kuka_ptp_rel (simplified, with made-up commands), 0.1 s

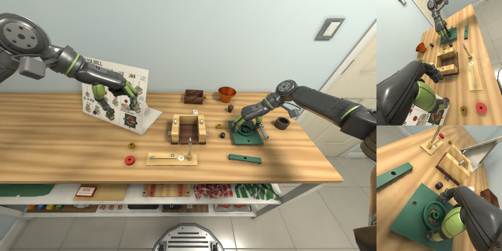R joints 88 49 -98 66 130 -73 -82, 532 -274 38, 0 0 -100, -1 100 0, 76, tips 15 2 125, 23 93 126, 6 94 125, -10 40 66, -21 39 59. L joints 100 63 -74 106 113 -77 -17, 431 209 244, 0 0 -100, -43 90 0, 44, tips 15 -17 124, 24 -76 125, 7 -77 126, -10 -40 66, -21 -39 59. Torso joints 410. Base. Head 0 46. Camera 104 0 500, 70 0 -72, 0 -100 0

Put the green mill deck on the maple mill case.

R: PTP_REL {A1 -0.02, A2 -0.03, A3 0.01, A4 -0.06, A5 0.00, A6 -0.02, A7 -0.02}
R: GRIP(76.5)
R: SET_thumb({thumb_x 0.0, thumb_y -6.7, thumb_z -0.7})
R: SET_index({index_x 0.0, index_y 3.7, index_z -0.7})
R: SET_middle({middle_x 0.0, middle_y 1.5, middle_z 0.0})
L: GRIP(44.3)
